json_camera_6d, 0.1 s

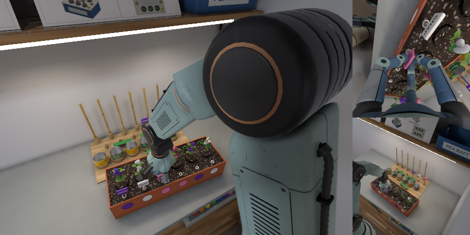R -54 216 646, -2 72 69, -39 -64 66, 3, tips 0 -14 146, 6 3 146, -5 3 146. Base. Camera 1574, 0 -77 -63
{"arm": {"position": [-0.054, 0.216, 0.646], "rotation": [-0.920, 0.257, -0.297, -0.392, -0.644, 0.657], "gripper": 0.003, "thumb": [0.000, -0.014, 0.146], "index": [0.006, 0.003, 0.146], "middle": [-0.005, 0.003, 0.146]}, "base": [0.000, 0.000, 0.000]}

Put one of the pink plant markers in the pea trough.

{"arm": {"position": [-0.054, 0.217, 0.645], "rotation": [-0.920, 0.257, -0.297, -0.392, -0.644, 0.657], "gripper": 0.000, "thumb": [0.000, -0.014, 0.146], "index": [0.005, 0.003, 0.145], "middle": [-0.004, 0.003, 0.146]}, "base": [0.000, 0.000, 0.000]}
